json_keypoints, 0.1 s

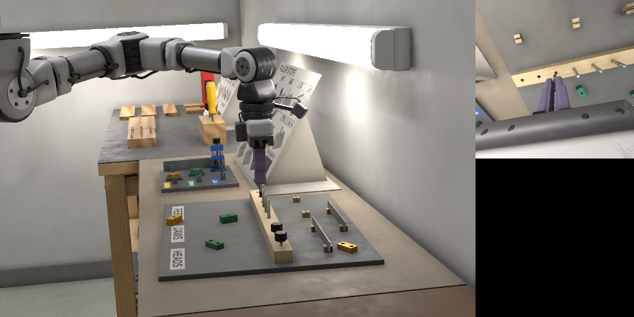R 723 -4 81, 0 0 -100, -6 -100 0, 5. Base. Camera 511 -1314 404, 12 97 -21, 99 -14 -5
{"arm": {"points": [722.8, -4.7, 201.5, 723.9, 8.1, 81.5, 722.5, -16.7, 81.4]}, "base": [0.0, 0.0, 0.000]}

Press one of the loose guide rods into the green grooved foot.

{"arm": {"points": [715.8, 19.9, 208.5, 716.5, 30.2, 88.6, 715.4, 10.2, 88.5]}, "base": [0.1, 0.0, 0.000]}
